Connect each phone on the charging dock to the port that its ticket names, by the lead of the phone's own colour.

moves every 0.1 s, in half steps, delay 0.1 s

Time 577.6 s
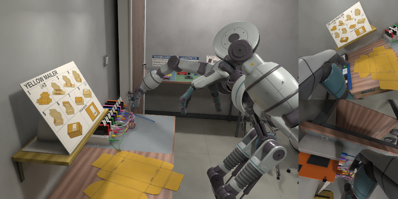C521 R463679705466466412517589458023t524528633i525589635m508554593e558598729 L553588461499600500600501510119t521514652i530370654m506370654e648607410

hold
hold
hold
hold
R500498497501500498500
R498498493503500500500
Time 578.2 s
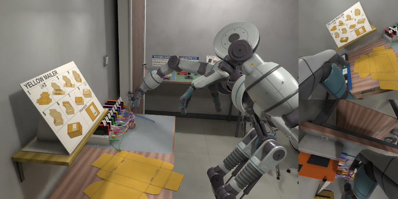C521 R463679705465466413516589458023t524528633i525589635m508554593e559598729 L553588461499600500600501510119t521514652i530370654m506370654e648607410

R496498492506500499500
R498498493514500498500
R498494493522500497500
R498492496521500499500
R500496497511500499500
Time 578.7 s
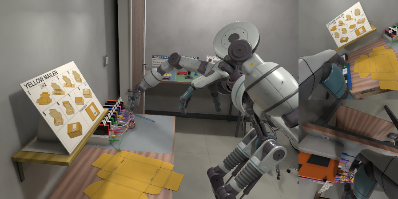C521 R462678703465476410518593469023t524528633i525589635m508554593e560592730 L553588461499600500600501510119t521514652i530370654m506370654e648607410

hold
hold
hold
hold
R501494498517500498500
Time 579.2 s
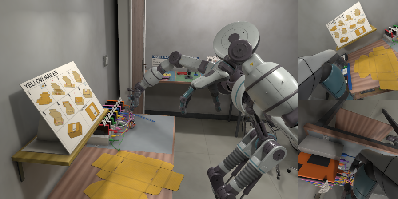C521 R462679703464479409518594471023t524528633i525589635m508554593e561589730 L553588461499600500600501510119t521514652i530370654m506370654e648607410

R501488498531500496500
R501478496538500497500
R505480497539500495500
R514472495538500494500
R525464497535500494500
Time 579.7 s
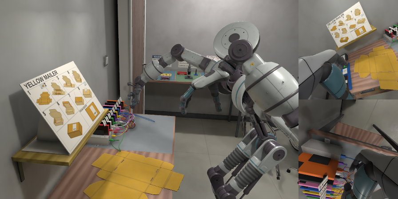C521 R463676703464506407521598498023t524528633i525589635m508554593e564575730 L553588461499600500600501510119t521514652i530370654m506370654e648607410

R538454497532498495500e544410499
R546448496529498495500e549408495
R556444496526500495500e547402486
R566442496525500497500e548392474
R578444498522498497500e553394471
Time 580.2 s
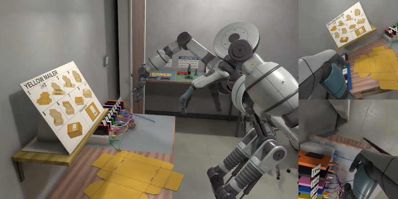C521 R475665702464531412524594523023t524528633i525589635m508554593e575551729 L553588461499600500600501510119t521514652i530370654m506370654e648607410

R587448499518498496500e558404472
R593454501515498497500e562412472
R594456503512498497500e565418469
R587460502511498496500
R570468501508498496500
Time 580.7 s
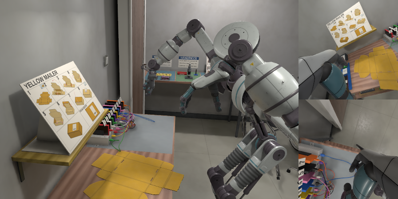C521 R497653703464544418525589537023t524528633i525589635m508554593e591526722 L553588461499600500600500510119t521514652i530370654m506370654e648607410

R547478499507498498500
R521490499
hold
hold
hold
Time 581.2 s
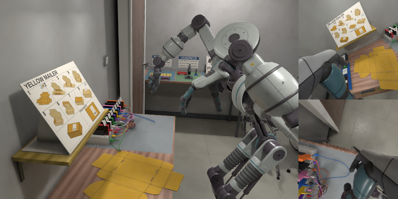C521 R506649703465548419526588541023t524528633i525589635m508554593e599518718 L553588461499600500600501510119t521514652i530370654m506370654e648607410

hold
hold
hold
R498500499
hold
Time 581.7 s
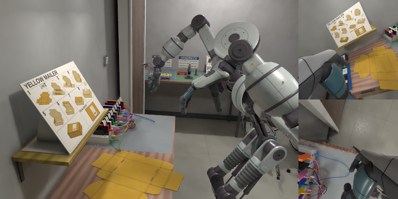C521 R506649703466548419526588541023t524528633i525589635m508554593e599518718 L553588461499600500600501510119t521514652i530370654m506370654e648607410

hold
hold
hold
hold
hold
